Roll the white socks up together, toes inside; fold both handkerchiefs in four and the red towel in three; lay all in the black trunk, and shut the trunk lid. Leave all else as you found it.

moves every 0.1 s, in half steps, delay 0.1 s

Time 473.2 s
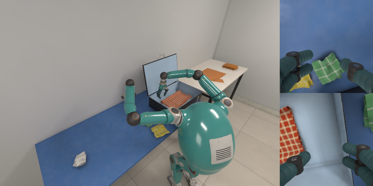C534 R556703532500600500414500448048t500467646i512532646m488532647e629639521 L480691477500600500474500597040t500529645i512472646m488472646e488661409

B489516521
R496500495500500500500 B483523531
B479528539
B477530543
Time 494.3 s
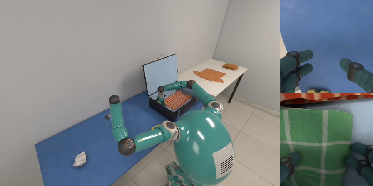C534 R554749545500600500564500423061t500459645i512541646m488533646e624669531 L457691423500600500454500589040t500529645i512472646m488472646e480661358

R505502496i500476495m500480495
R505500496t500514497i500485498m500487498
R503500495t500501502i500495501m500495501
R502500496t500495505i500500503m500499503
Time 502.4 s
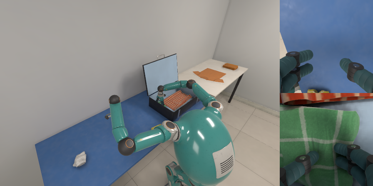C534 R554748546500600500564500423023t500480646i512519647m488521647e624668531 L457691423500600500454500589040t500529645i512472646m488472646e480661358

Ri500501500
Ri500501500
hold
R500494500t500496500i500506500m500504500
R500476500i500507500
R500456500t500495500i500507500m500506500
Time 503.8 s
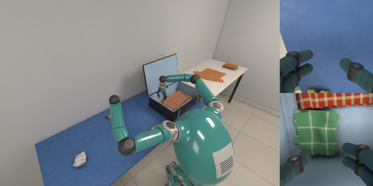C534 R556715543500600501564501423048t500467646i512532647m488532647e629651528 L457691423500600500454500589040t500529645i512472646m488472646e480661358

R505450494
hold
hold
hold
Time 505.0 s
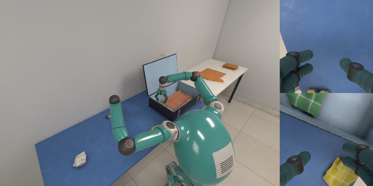C534 R550703508500600500593500464048t500467646i512532647m488532647e623642521 L457691423500600500454500589040t500529645i512472646m488472646e480661358

R475528401498456499500
R475542406498458499500
R477556409498460499500
R478562412499460502500
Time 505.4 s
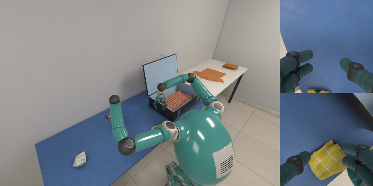C534 R544709487501600501600499497048t500467646i512532647m488532647e611644517 L457691423500600500454500589040t500529645i512472646m488472646e480661358

R478564412499460502500e441522469
R477564414500460500500e438526463
R477564414500460500500e439532461
R481562420498464499500
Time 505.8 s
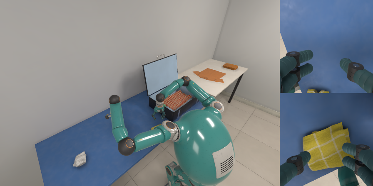C534 R540722468500600501596500527048t500467646i512532647m488532647e598649510 L457691423500600500454500589040t500529645i512472646m488472646e480661358

R488538449500478500500
hold
hold
hold
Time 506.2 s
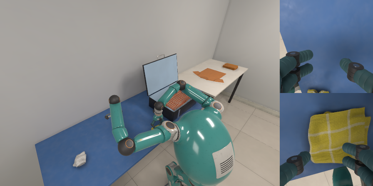C534 R537731456500600501590499543048t500467646i512532647m488532647e590654504 L457691423500600500454500589040t500529645i512472646m488472646e480661358

hold
hold
R502524501500498500500
R504550502
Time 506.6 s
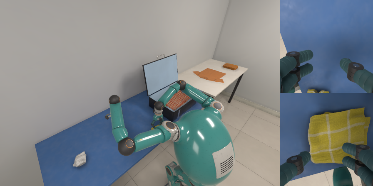C534 R537731456500600501590500543048t500467646i512532647m488532647e590654504 L457691423500600500454500589040t500529645i512472646m488472646e480661358

R503558499500498500500
R502552501500498500500
R502546501
R502542501
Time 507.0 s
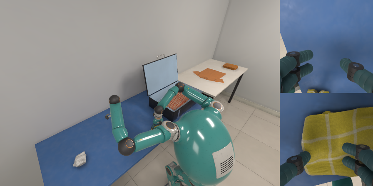C534 R537743457500600500590499544048t500467646i512532647m488532647e588660505 L457691423500600500454500589040t500529645i512472646m488472646e480661358

R500536500
R500530500
R500518500
hold
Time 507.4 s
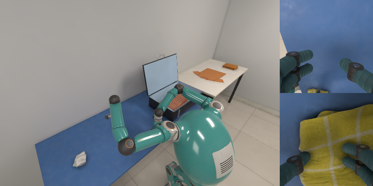C534 R537749457500600501590499544048t500467646i512532646m488532646e587665505 L457691423500600500454500589040t500529645i512472646m488472646e480661358

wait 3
Rt500504500i500497501m500496501
Rt500505500i500496500m500495500
hold
Rt500505500i500496500m500495500
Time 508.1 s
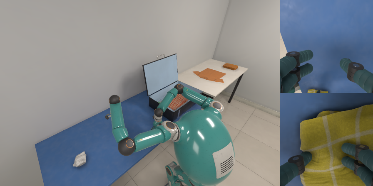C534 R537749457500600501590499544042t500471645i512530646m488530646e587665505 L458691423500600500454500589040t500529645i512472646m488472646e480661358

Rt500505500i500496500m500495500
Rt500505500i500496501
Rt500505500i500496501m500496500
Rt500505500m500496500
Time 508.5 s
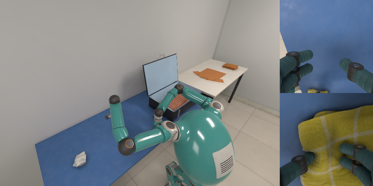C534 R537749457500600501590499544035t500475645i512527646m488527646e587665505 L458691423500600500454500589040t500529645i512472646m488472646e480661358

Rt500505500i500496500m500496500
Rt500505500i500496500m500496500
Rt500505500i500496500m500496500
Rt500505500i500496500m500496500
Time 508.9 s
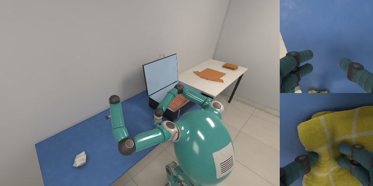C534 R537749457500600501590499544027t500480645i512525646m488524646e587665505 L458691423500600500454500589040t500529645i512472646m488472646e480661358

Rt500505500m500496500
Rt500505500i500496500
Rt500505500m500496500
Rt500504500i500496500
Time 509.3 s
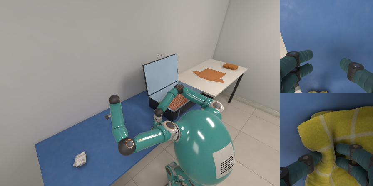C534 R537749456500600501590500544017t500486645i512521646m488520646e587665505 L458691423500600500454500589040t500529645i512472646m488472646e480661358

Rt500505500i500497501m500496501
Rt500499500i500497501
Rt500499500i500496500m500496500
R502510501i500495500m500495500
Rm500495500
Ri500496500m500495500
Ri500496500m500495500
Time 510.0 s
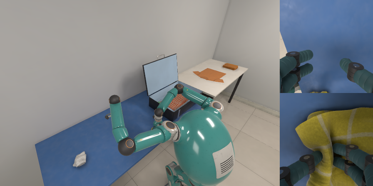C534 R538749457500600501590499544013t500486645i512516646m488515647e587665505 L458691423500600500454500589040t500529645i512472646m488472646e480661358

Ri500495500m500495500
Rm500500499
Ri500495500m500501500
Ri500495500
Rt500506498i500496499m500495499
Rt500519491i500487494m500485494
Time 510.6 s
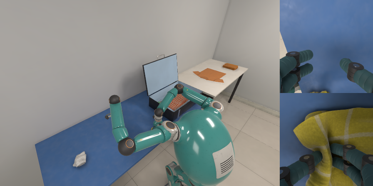C534 R538749457500600501590500544011t500486645i512513647m488514646e587665505 L458691423500600500454500589040t500529645i512472646m488472646e480661358

Rt500529483i500478489m500477489
Rt500529482i500477489m500478489
Ri500479489
Rt500527483
hold
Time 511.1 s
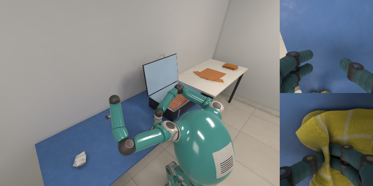C534 R537750457500600500590500544000t500492643i512509644m488509644e587665505 L457691423500600500454500589040t500529645i512472646m488472646e480661358

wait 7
R503470499
R503434499
R500414500
R500414500
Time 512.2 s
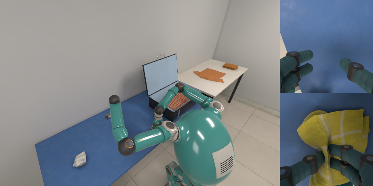C534 R538739456500600501590500544000t500492643i512509644m488509644e589659505 L457691423500600500454500589040t500529645i512472646m488472646e480661358

R500412500e518450496
R500412500e520452497
R500414500e518458496
R499420497498500499500e514462491
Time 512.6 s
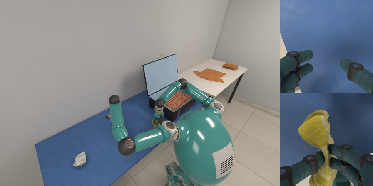C534 R538720457500600501590500544000t500492643i512509644m488509644e593649505 L457691423500600500454500589040t500529645i512472646m488472646e480661358

R499450497
hold
R500500500
hold
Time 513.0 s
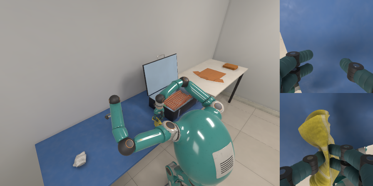C534 R538713456500600500590500544000t500492643i512509644m488509644e594646504 L457691423500600500454500589040t500529645i512472646m488472646e480661358

hold
hold
hold
hold
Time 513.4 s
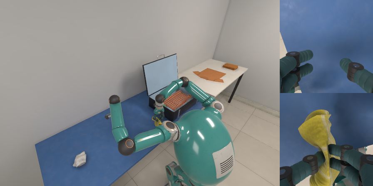C534 R538713456500600500590500544000t500492643i512509644m488509644e594646504 L457691423500600500454500589040t500529645i512472646m488472646e480661358

hold
hold
hold
hold
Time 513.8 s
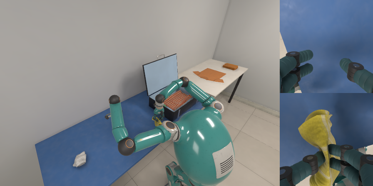C534 R538713456500600500590500544000t500492643i512509644m488509644e594646504 L457691423500600500454500589040t500529645i512472646m488472646e480661358

R520464526500516500500
R541428551500534500500
R550412560499542502500
R550418560500542500500
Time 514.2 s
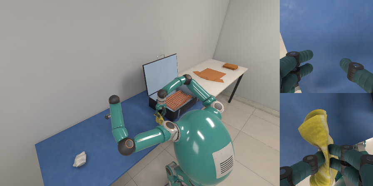C534 R545701465500600500597501526000t500492643i512509644m488509644e605639509 L457691423500600500454500589040t500529645i512472646m488472646e480661358

R551428563501544498500
R555440567501546498500
R562460575500550500500e587476527
R567480580500556500500e592484527
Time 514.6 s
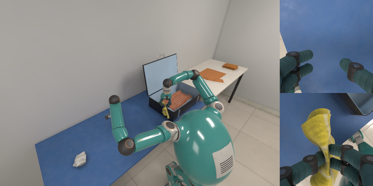C534 R555689477500600500600500496000t500492643i512509644m488509644e617634513 L457691423500600500454500589040t500529645i512472646m488472646e480661358

R569494583500560500500e593496528
R568506585501558498500e590506527
R565522583499556497500i500478489e582516525
R561538577497552494500e569522523
